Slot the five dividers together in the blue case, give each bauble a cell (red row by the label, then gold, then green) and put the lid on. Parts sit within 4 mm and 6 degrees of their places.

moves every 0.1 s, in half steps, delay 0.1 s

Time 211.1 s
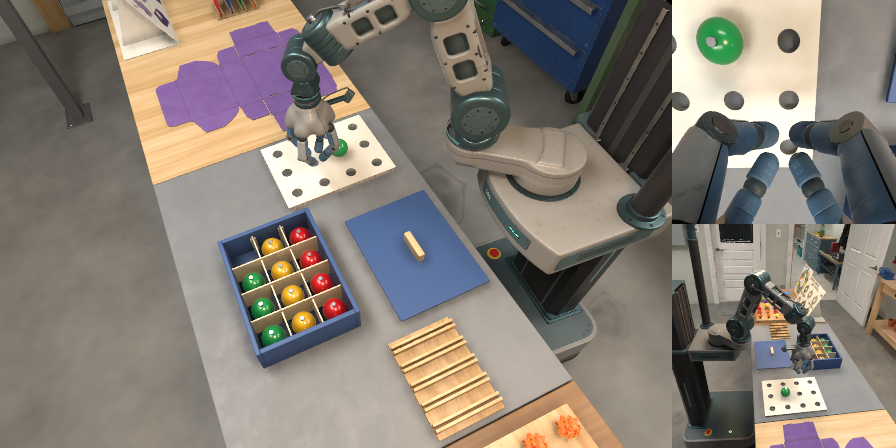C554 R477699452500600500462500408020t500481657i519500657m500520657r480500657e536595441

R543512594
R535514577
R526512555
R515506528
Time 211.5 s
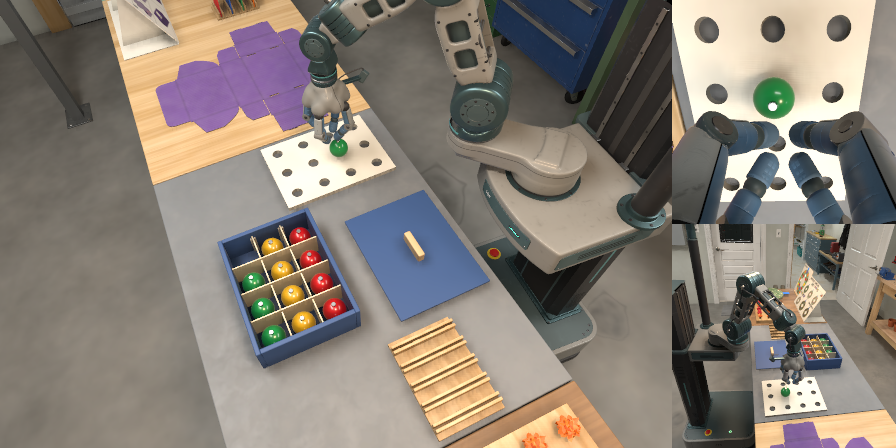C554 R485701470500600500462500408020t500481657i519500657m500520657r480500657e541594450

hold
R500500500
R498500500
R500502500
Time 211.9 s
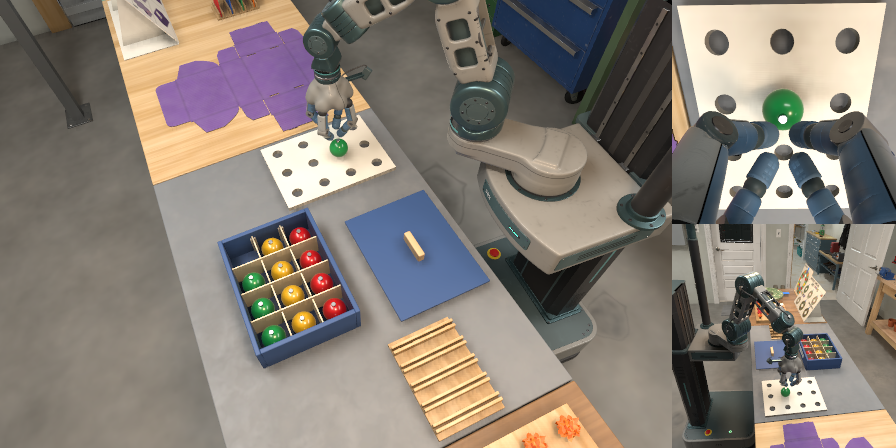C554 R486702473500600500462500408020t500481657i519500657m500520657r480500657e541594452

R510520503
R517538508
R513544508
R506536503
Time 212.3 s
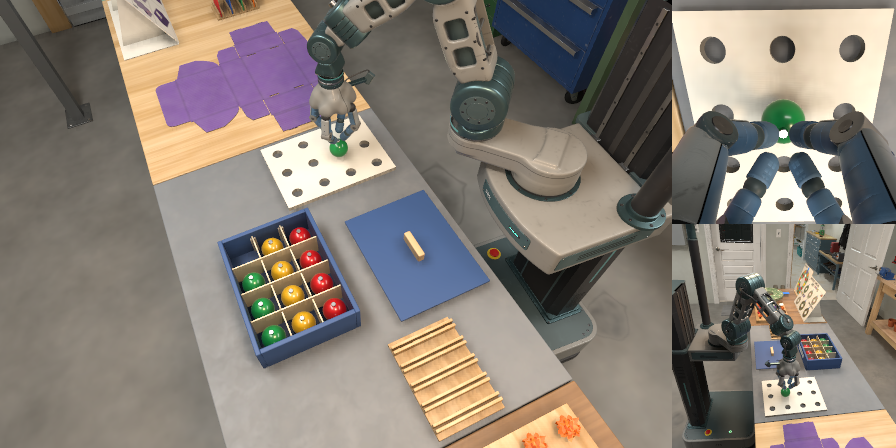C554 R489707474500600500462500408020t500481657i520500657m500520657r480500657e540595453

R502522498
hold
hold
hold
Rt500504500i495500500m500495500r504500500
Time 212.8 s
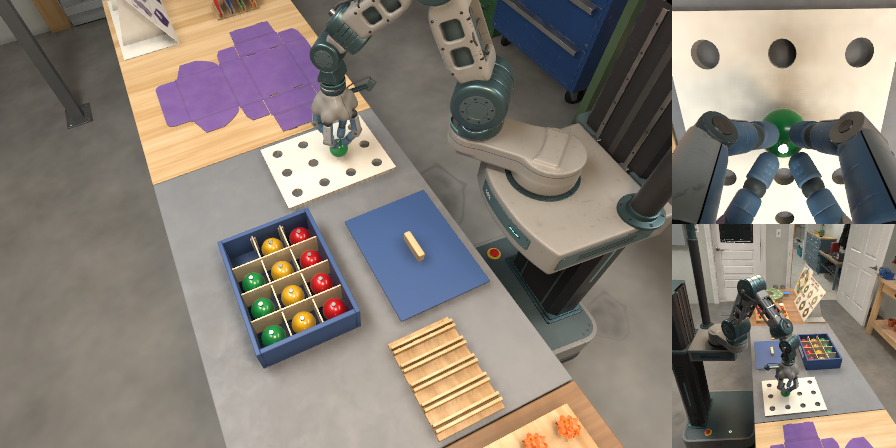C554 R489711474500600500462500408020t500481657i520500657m500520657r480500657e538596454

hold
Rt500505500i495500500r504500500
Rt500505500i495500500m500495500r505500500
Rt500499500i497500500m500495500
R498502500i500500499m500499500r505500500
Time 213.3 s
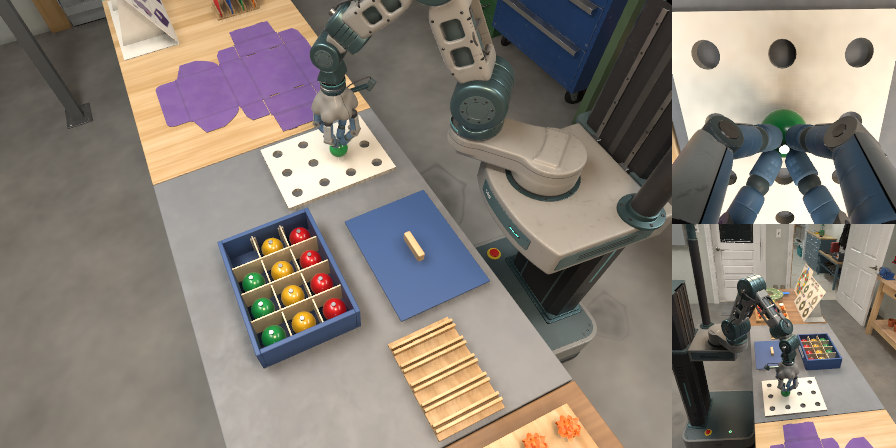C554 R489711474500600500462500408011t500485658i515500658m500515658r485500657e538596454

Rt500503499i495500498m500497498r503500499
Rt500505499m500497498r502500498
Ri494500498
hold
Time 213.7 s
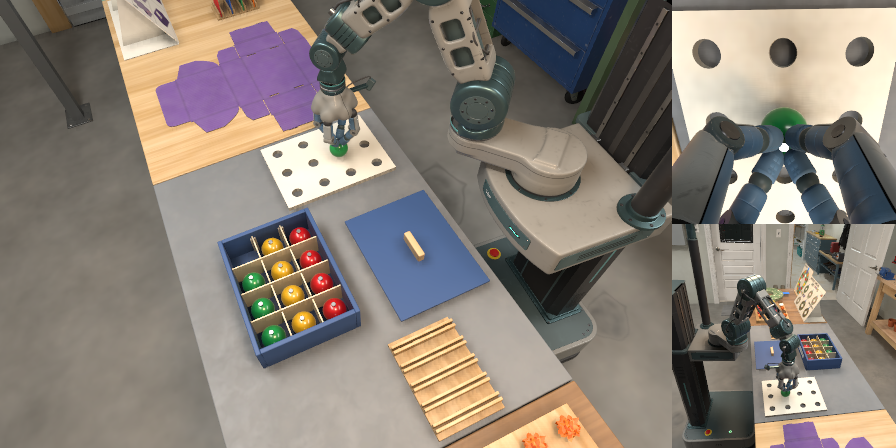C554 R489711474500600500462500408008t500486658i515500658m500513657r487500657e538596454

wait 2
R498502500
R498500500
R498498500
R500492498
